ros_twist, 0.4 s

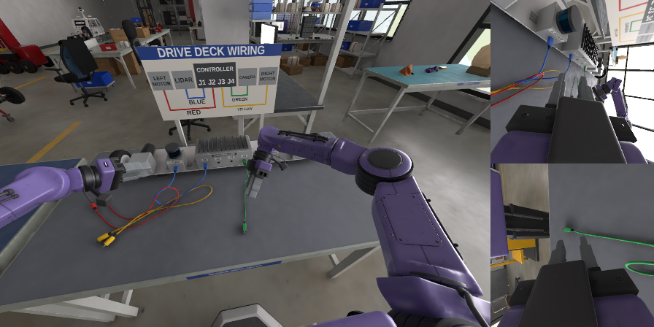R 487 -90 892, -59 43 -68, 80 18 -58, 30. L 564 259 992, 60 -65 -47, -1 -59 81, 27. Base. Camera 132 -13 1379, 72 -12 -68, -16 -99 0

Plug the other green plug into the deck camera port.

right_twist: {linear: {x: -0.059, y: 0.024, z: -0.014}, angular: {x: 0.28, y: -0.53, z: 1.11}}
right_gripper: {position: 0.030}
left_twist: {linear: {x: 0.000, y: 0.000, z: 0.000}, angular: {x: 0.00, y: 0.00, z: 0.00}}
left_gripper: {position: 0.027}
cmd_vel: {linear: {x: 0.000, y: 0.000}, angular: {z: 0.000}}
